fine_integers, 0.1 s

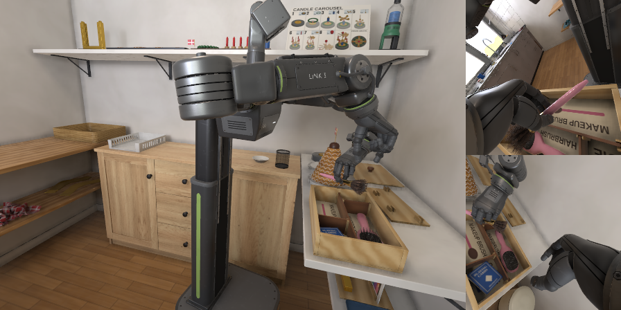R 436 -224 281, -1 1 -100, 83 56 0, 21, tips 12 16 104, 12 62 105, 5 37 62, -8 34 55, -18 33 50. L 394 2 141, 0 0 -100, 61 79 0, 9, tips 13 -27 105, 20 -49 106, 5 -49 105, -9 -36 47, -18 -35 43. Base. Camera 377 -831 422, -41 87 -27, 90 44 4
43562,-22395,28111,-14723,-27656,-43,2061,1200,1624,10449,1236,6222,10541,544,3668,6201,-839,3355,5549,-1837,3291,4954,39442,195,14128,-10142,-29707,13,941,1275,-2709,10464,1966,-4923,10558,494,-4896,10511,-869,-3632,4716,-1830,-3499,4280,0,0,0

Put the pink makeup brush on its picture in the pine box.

43541,-22428,28111,-14722,-27661,-52,2065,1214,1553,10453,1232,6204,10538,540,3689,6152,-842,3359,5569,-1817,3293,4921,38323,-435,13173,-14293,-27931,3,0,1422,-3945,10068,1834,-4242,10278,455,-4293,10241,-897,-3572,4690,-1796,-3499,4272,-10,-17,0
